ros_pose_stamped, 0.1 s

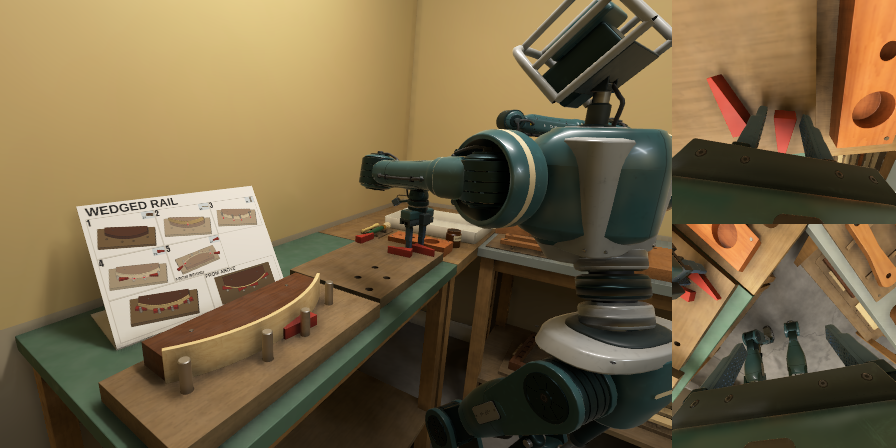R 391 -143 251, 0 0 -100, 0 -100 0, 110. L 526 61 55, 1 0 -100, 25 -97 0, 46. Base. Camera -487 716 437, 91 -33 -26, -34 -94 2
right_pose: {position: {x: 0.3913, y: -0.1434, z: 0.2510}, orientation: {x: -1.000, y: 0.000, z: 0.000, w: 0.000}}
right_gripper: {position: 0.1100}
left_pose: {position: {x: 0.5260, y: 0.0609, z: 0.0550}, orientation: {x: 0.992, y: 0.125, z: 0.004, w: 0.001}}
left_gripper: {position: 0.0463}
base: {forward: 0.0000, left: 0.0000, turn_left: 0.000}

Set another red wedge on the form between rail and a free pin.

right_pose: {position: {x: 0.3911, y: -0.1436, z: 0.2513}, orientation: {x: -1.000, y: 0.000, z: 0.000, w: 0.000}}
left_pose: {position: {x: 0.5260, y: 0.0609, z: 0.0460}, orientation: {x: 0.992, y: 0.124, z: 0.004, w: 0.001}}
base: {forward: -0.0001, left: 0.0000, turn_left: 0.000}
